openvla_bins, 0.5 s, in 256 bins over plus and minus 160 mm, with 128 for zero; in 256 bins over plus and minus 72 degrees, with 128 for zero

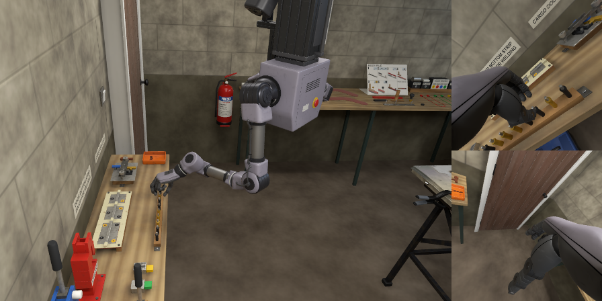R 159 -339 2122, -6 88 46, -78 -33 53, 96, tips 15 -12 123, 26 105 124, 5 106 125, -16 106 122, -40 102 103. L -304 196 1650, -29 90 32, 95 23 22, 26, tips 15 -26 124, 22 -67 125, 5 -67 125, -11 -40 66, -27 -38 59. Base. Camera 1892, 5 -88 -46

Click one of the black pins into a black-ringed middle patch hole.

128 128 128 128 128 128 255 128 128 128 128 128 128 128 128 128 128 128 128 128 128 128 124 153 136 141 119 113 63 128 128 129 128 128 129 128 129 129 128 129 128 128 129 128 128 128 128
